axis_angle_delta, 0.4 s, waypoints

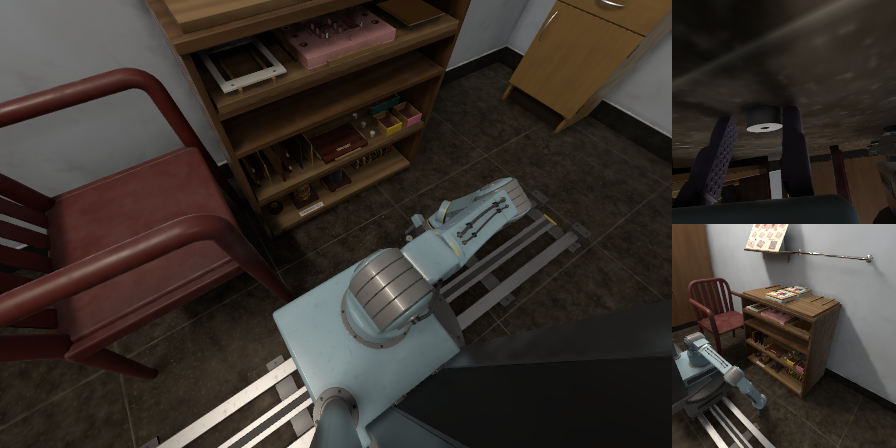R 247 -381 17, 12 52 -85, -97 24 1, 39. Base. Head -31 60. Camera -3 150 1011, 42 -26 -87, -52 -85 0

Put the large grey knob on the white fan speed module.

position: 0.2 -0.1 0.0; gripper: 1.7
base: 0.0 0.0 0.0
head: 0.1 0.0
